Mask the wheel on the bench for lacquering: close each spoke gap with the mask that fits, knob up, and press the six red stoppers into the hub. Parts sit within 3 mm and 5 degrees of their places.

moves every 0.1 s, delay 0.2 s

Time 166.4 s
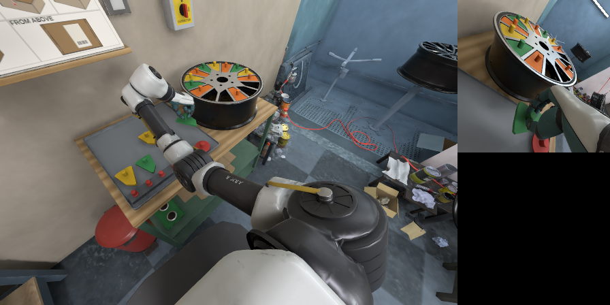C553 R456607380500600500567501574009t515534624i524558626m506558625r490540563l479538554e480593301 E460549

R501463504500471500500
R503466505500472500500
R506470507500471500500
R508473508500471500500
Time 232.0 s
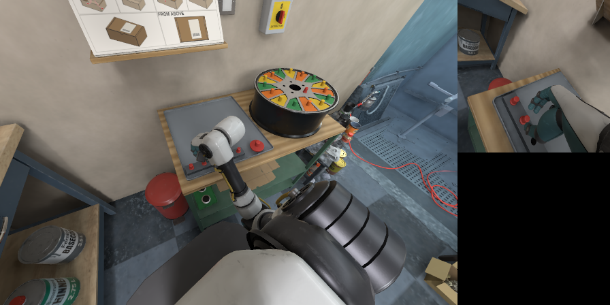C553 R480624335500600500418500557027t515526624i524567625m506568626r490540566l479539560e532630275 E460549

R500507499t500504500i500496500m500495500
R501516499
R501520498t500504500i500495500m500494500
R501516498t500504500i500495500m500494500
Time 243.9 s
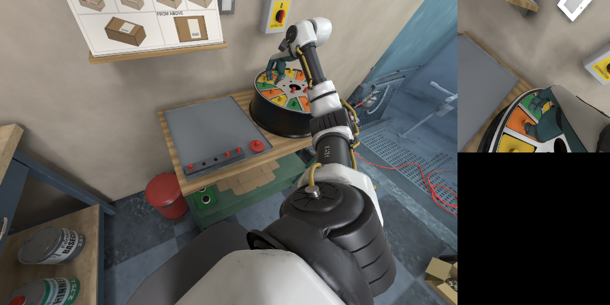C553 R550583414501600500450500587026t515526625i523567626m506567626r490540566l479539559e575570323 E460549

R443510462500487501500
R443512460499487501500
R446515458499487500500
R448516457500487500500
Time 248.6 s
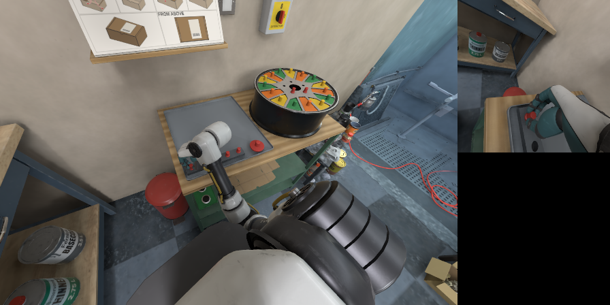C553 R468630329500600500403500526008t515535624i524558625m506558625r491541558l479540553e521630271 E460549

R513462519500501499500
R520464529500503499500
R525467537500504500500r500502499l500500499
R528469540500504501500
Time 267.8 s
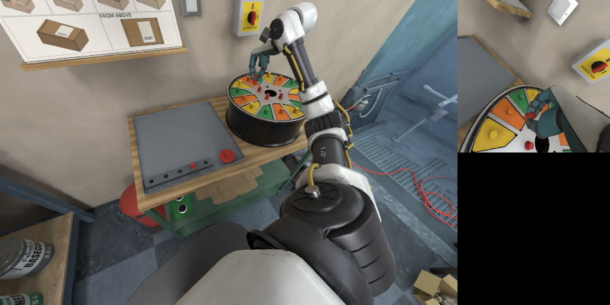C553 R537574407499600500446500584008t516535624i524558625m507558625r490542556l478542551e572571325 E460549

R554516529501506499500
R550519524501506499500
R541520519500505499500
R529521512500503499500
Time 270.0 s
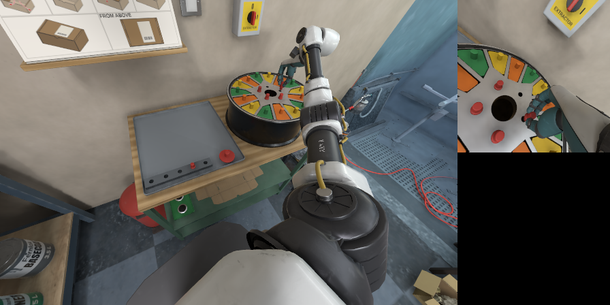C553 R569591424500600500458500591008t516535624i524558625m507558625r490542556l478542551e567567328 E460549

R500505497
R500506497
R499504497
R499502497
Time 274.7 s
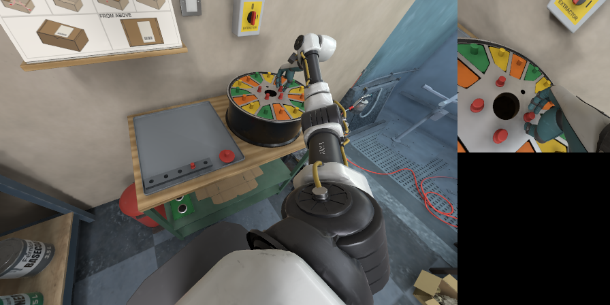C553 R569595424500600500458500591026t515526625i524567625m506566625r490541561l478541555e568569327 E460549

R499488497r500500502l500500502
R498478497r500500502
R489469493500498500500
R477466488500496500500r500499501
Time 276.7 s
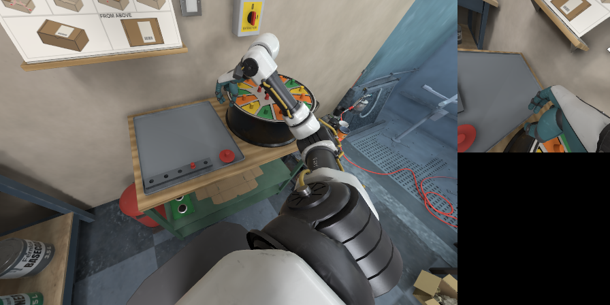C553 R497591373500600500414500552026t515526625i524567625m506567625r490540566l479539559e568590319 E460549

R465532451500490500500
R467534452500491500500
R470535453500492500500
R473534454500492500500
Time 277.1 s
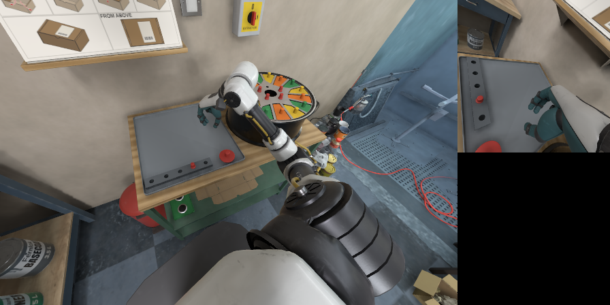C553 R483603354500600501408499539026t515526625i524567625m506567625r490540566l479539559e551610308 E460549

R476532457499493500500
R479529462499494499500
R485523471500496499500
R489517479500497500500
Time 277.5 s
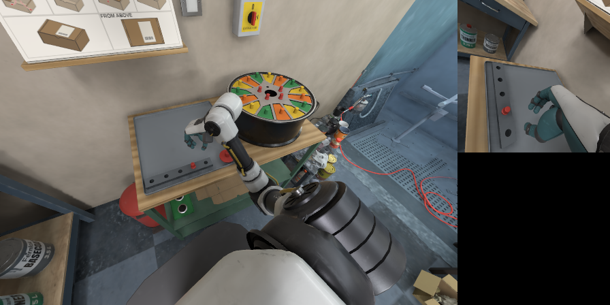C553 R474616339499600500405499531026t515526625i524567625m506567625r490540566l479539559e535624292 E460549

R495509489
R498503495
hold
hold
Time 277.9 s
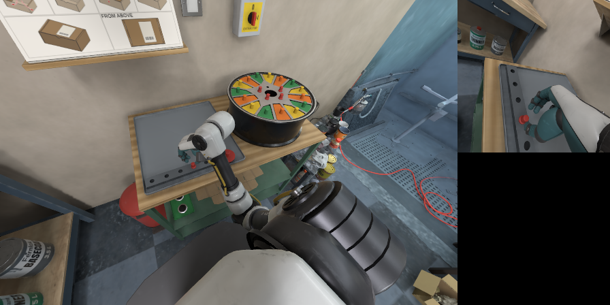C553 R470623330499600500404499526026t515526625i524567625m506567625r490540566l479539559e523629277 E460549

hold
hold
R499498499
R499498500
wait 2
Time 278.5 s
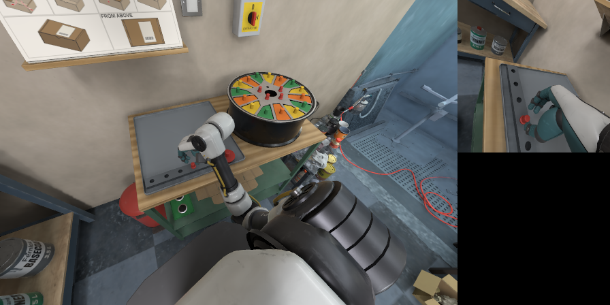C553 R470624330499600500404500527026t515526625i524567625m506567625r490540566l479539559e523629277 E460549

hold
R500508499501500499500t500506500i500496500m500495500
R500516500
R500520499t500506500m500495500
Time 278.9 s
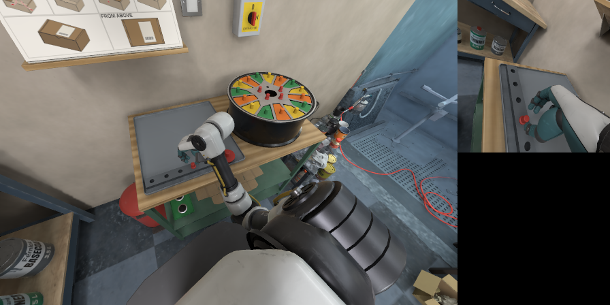C553 R470624331499600500404499527026t515526625i524567625m506567625r490540566l479539559e523629277 E460549

R500515499t500505500i500496500m500495500
R500510499t500505500m500495500
R499504499t500505500i500496501m500495500
Rt500501500i500496501m499500500
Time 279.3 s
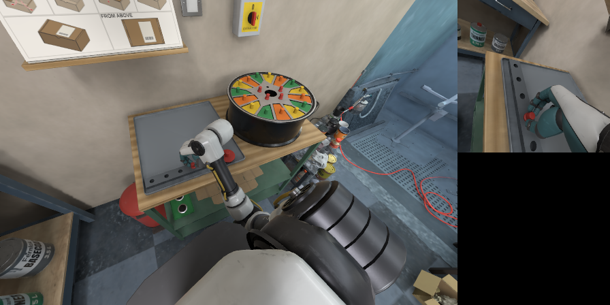C553 R470631331500600500404500527011t515534625i524561625m507559625r490540566l479539559e525630273 E460549

Rt500504499i499499500m500499500
Rt500509497i499498498m500497498r500500499l500500499
Rt501514495i499496497m500494497r500500497l500500497
Rt501510497i499496498m500495498l501500497
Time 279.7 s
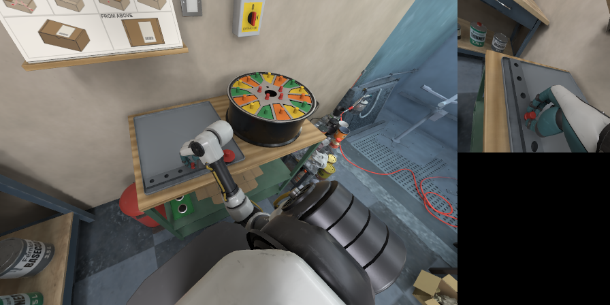C553 R470632331500600501404500527010t515535625i524560626m506559626r490540566l479539559e525630272 E460549

Rr500500497
Ri499495499r500500497l501501498
Rt501510497l500500498
Rr500500497l500500498
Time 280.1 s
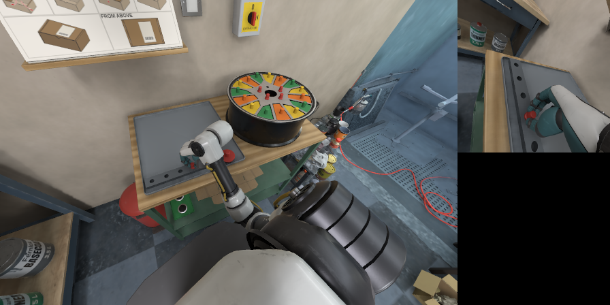C553 R470632331500600501404500527009t515536624i524560625m506558625r490540562l479540556e525630272 E460549

Ri499495498m499495498r500500497l500500498
R500497498l500501498
R500488498t501511497m500494498r499501497l500501498
R501477500
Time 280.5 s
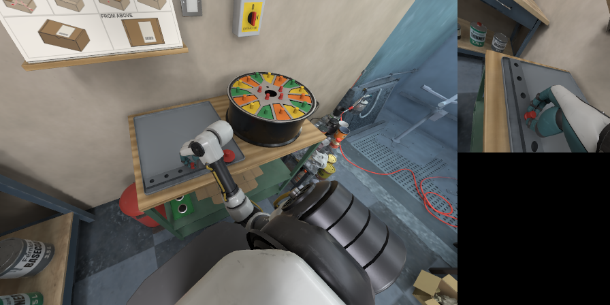C553 R470632331500600500404500527008t515536624i524560625m506558625r491540559l479540553e525630272 E460549

R504466505500501500500
R509459512500502500500i499494498r500501499l500501499
R516457523500505500500t500511496
R522457531500507500500m499494497r500502499
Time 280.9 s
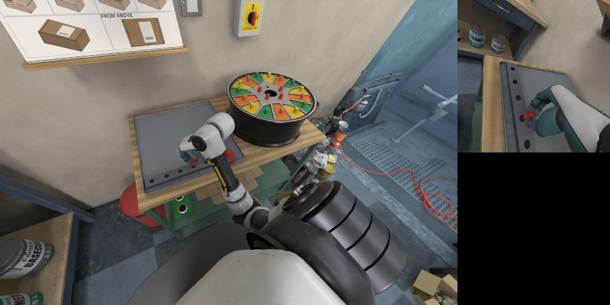C553 R471623332500600500404500527008t516536625i524560625m507558626r490541557l478541552e524629277 E460549

R525459536500509500500t500512496
R526459538500511500500
R527460540500513500500t501512496
R529461541500514501500
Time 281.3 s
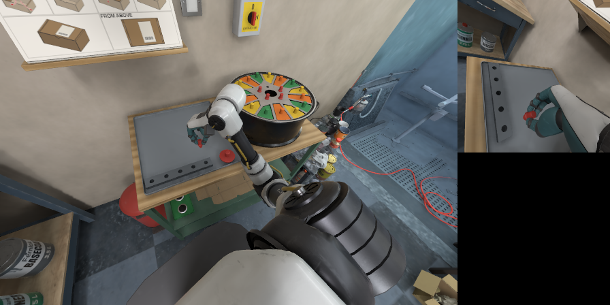C553 R479607345501600500407500536008t515536624i524560625m506558625r490543556l478542551e541618300 E460549

R531463543500515501500
R533464545500516500500
R534467545500517500500
R536469547501518500500
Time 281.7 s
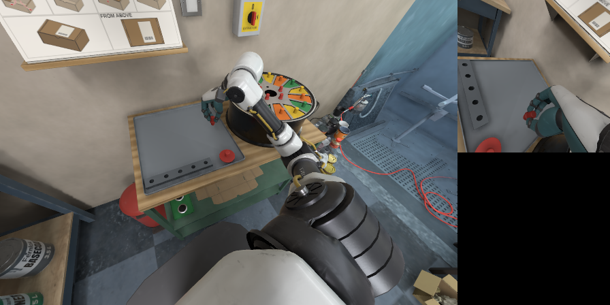C553 R493591364500600500417501556008t515537624i524560625m506558625r490543556l478542551e565593318 E460549

R537473546501518500500
R538476547501518500500
R540481546501518500500
R542485547501518500500
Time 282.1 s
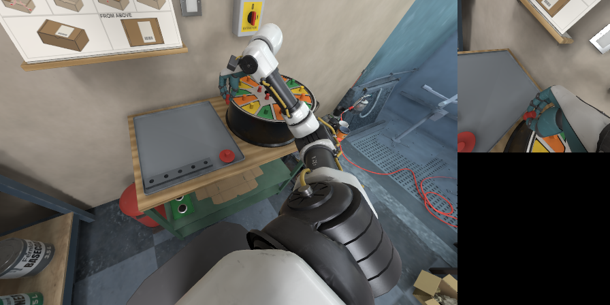C553 R507581382500600500433500574008t515537624i524560625m506558625r490543556l478542551e570582322 E460549

R543490546501518499500
R543494546500519499500
R543499545500518499500
R543502544501518499500
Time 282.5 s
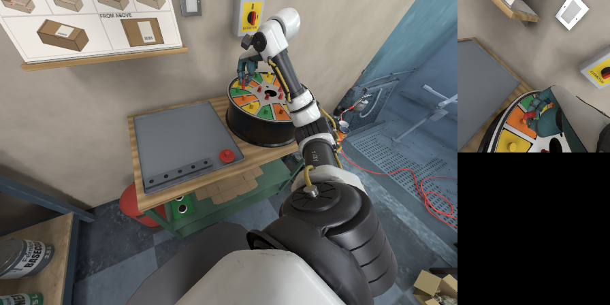C553 R522577399500600500450500587007t515537624i524560625m506558625r490543556l478542551e568579324 E460549

R543506543501517499500i498493497
R541509541501516499500
R539513539501515499500
R536515536501513499500
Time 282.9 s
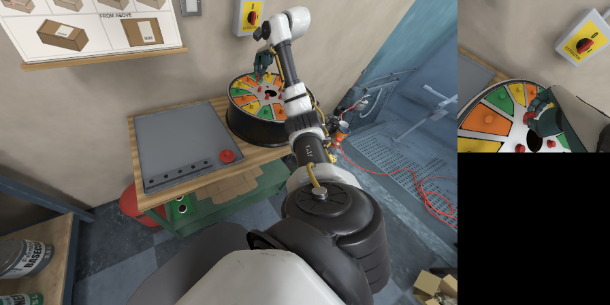C553 R539578416499600499472501596007t515537624i524560625m506558625r490543556l478542551e559576329 E460549

R530515529501511499500
R523515522501508499500
R511517511
R504518503501502498500
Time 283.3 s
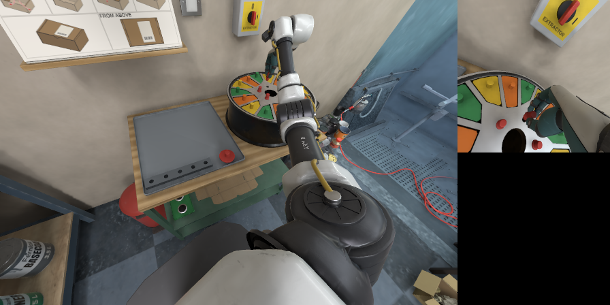C553 R553584430499600499489501599008t515537624i523560625m506558625r490543556l478542551e550569333 E460549

R499513498
R499504498
hold
hold
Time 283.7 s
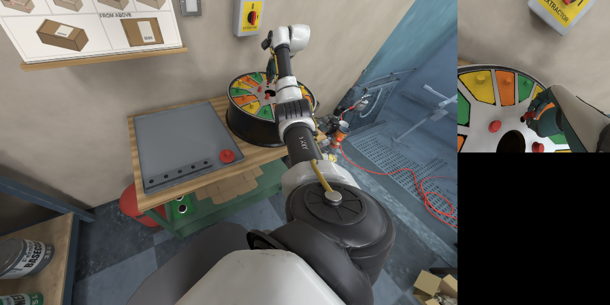C553 R555591432501600500492500600008t515537624i523560625m506558625r490543556l478542551e549570334 E460549

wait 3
R500498496
Rt500511496i499493498
hold
hold
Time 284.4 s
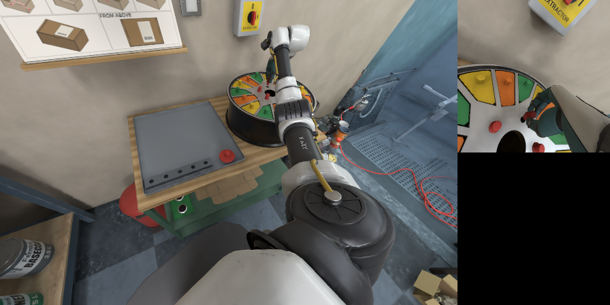C553 R555591432501600500492500600008t515537624i523560625m506558625r490543556l478542551e549570333 E460549

R500500497
R501502497
R501503497
R501502497500500501500
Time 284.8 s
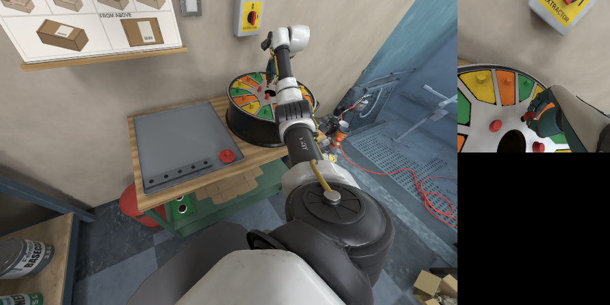C553 R555591432501600500492500600008t515536624i524560625m506558625r490543556l478542551e550570333 E460549

R500504497
R500505497
R499506498
R500505498
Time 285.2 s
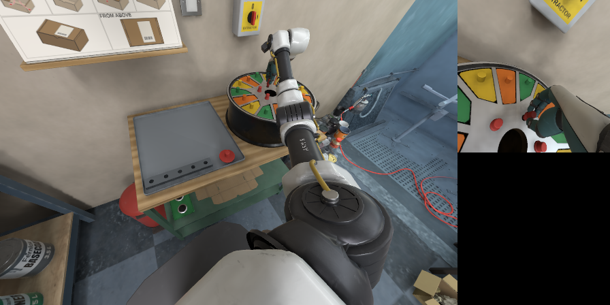C553 R555593432500600500492500600008t515536624i524560625m506558625r490543556l478542551e551572333 E460549

hold
hold
hold
hold
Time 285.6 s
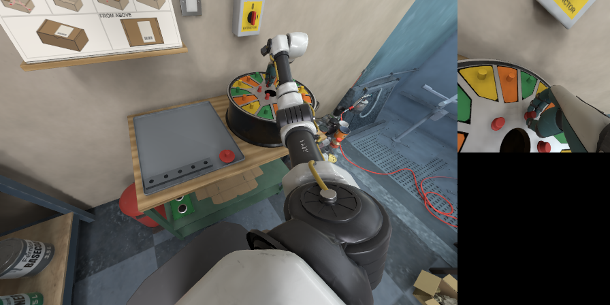C553 R555596432500600500492500600007t515536624i524560625m506557625r490543556l478542551e551573332 E460549

hold
R499503497
R499508497
R500511498
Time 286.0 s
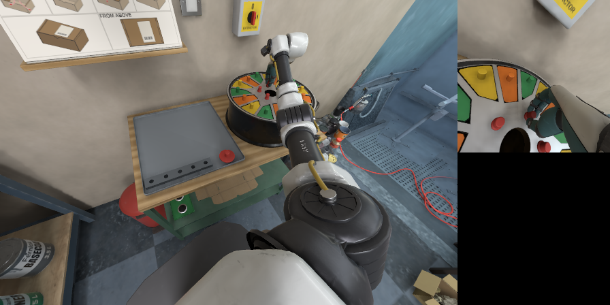C553 R555596432500600500492500600007t515536624i524560625m506557625r490543556l478542551e551573332 E460549

R500513498
R500516498
R500519498
R500519498t502514496i499495499
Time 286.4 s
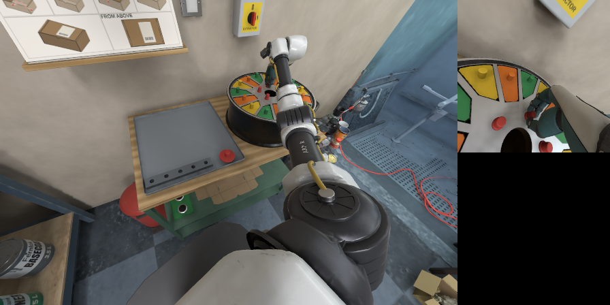C553 R555597433500600501492499600007t515536624i524560625m506556624r490543556l478542551e552574333 E460549

R499517497
R499510497
R499504498
R499499498
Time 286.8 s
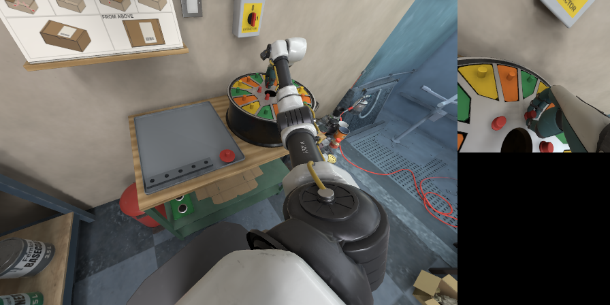C552 R556598434500600503492497600007t515536624i524560625m506556622r490543556l478542551e553575333 E460549

R499494498
R499494498
R499494498
hold
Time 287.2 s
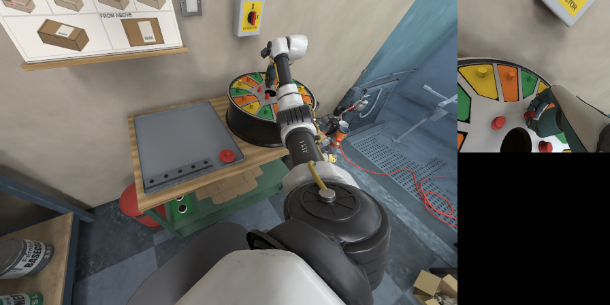C553 R555597432500600500492500600007t515536625i524560625m506555624r490543556l478542551e551573332 E460549

hold
R499497497
hold
R500497497500500500500
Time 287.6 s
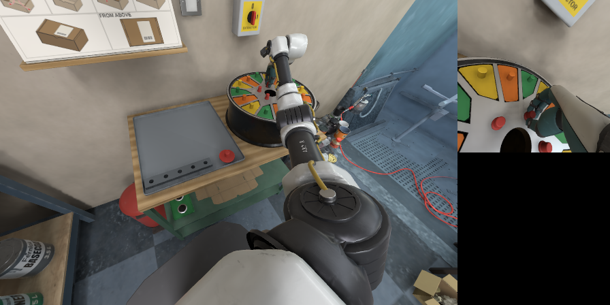C553 R555597432500600499492501600007t515536625i524560625m506555624r490543556l478542551e551573332 E460549

hold
hold
R499498497
hold
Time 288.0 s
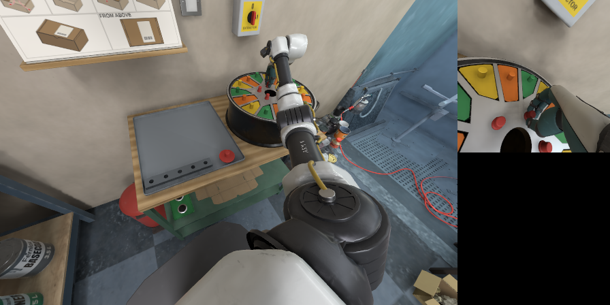C553 R555597432500600499492501600007t515536625i524561625m506555624r490543556l478542551e552573332 E460549

hold
Rt501513496
R499497498t500506498i499497499m500498499
R499495498t500499500i500501500m500501500
Rt500498500i500502500m500503500
R500495498t500496500i500504500m500505500
Rt501489500i500510500m500512501r500499502l500499502
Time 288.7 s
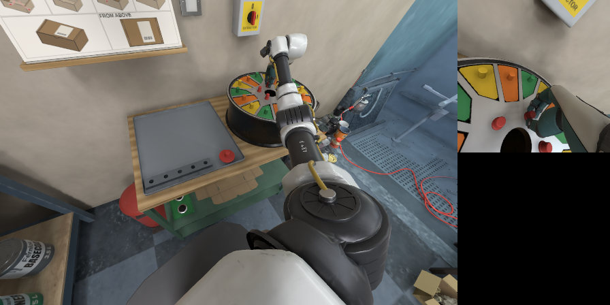C553 R555596432500600499492501600010t515534625i524562625m506556624r490543556l478542551e551573332 E460549

Ri500507500m500511501r500499504l501498503
Rt500493500r500497505l501498505
Rm501503501r500499506l500499503
Rt500500499r500500504
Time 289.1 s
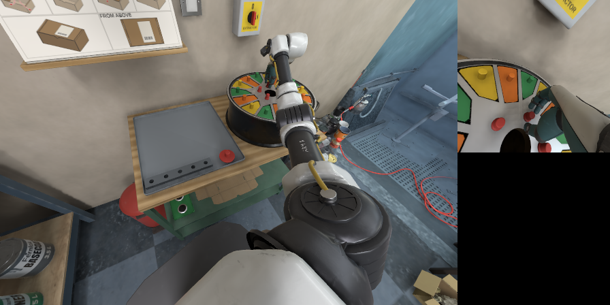C553 R555596432500600499492501600029t515525625i524570625m506567624r490542559l478540553e551573332 E460549

Rr500501503l500500502
Rr500500502
R500497497
R500490497r500499501l500500502
R500481497r500499501
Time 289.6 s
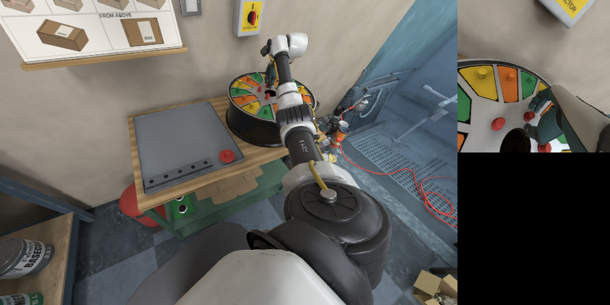C553 R555596432500600499492501600031t515524624i524570625m507569625r490541565l478540557e551573332 E460549

R495471494501499500500
R486465487501498500500l501500501
R476464478500496500500
R468468469500494500500
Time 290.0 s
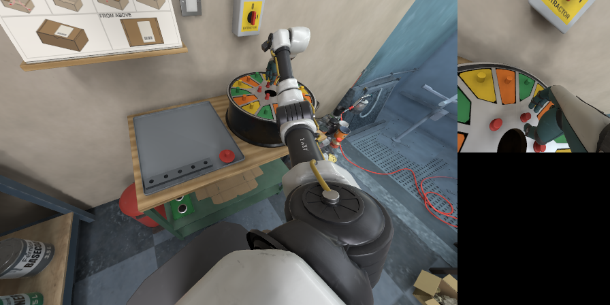C553 R555590431500600500492500600031t515524624i524570625m507569625r490540566l478539559e550571333 E460549

R461474462500493500500
R458480458500492500500
R457485456499492500500
R456490453499492500500
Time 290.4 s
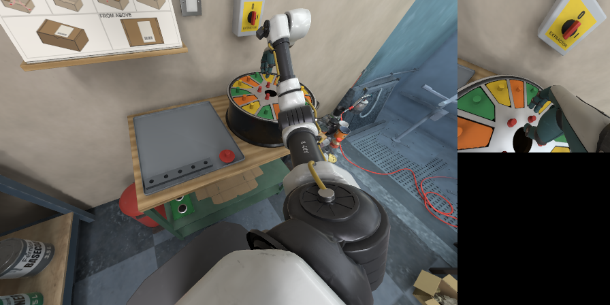C553 R543578421500600501485499599031t515524624i524570625m507569625r490540566l479539559e554575331 E460549

R456496451499492501500
R458503449499492501500
R461510448499493501500
R463517447499494500500
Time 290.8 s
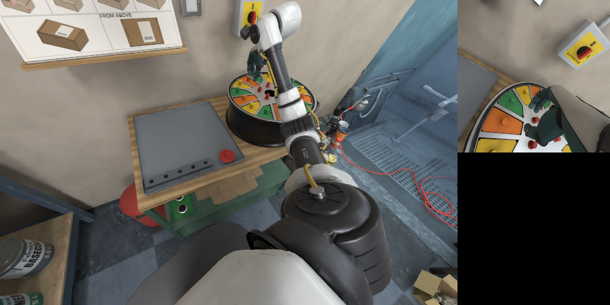C553 R525575402501600501473499596031t515524624i524570625m507569625r490540566l479539559e560582326 E460549

R467524448499495500500
R471531448499496501500
R477538449
R482543450499501501500
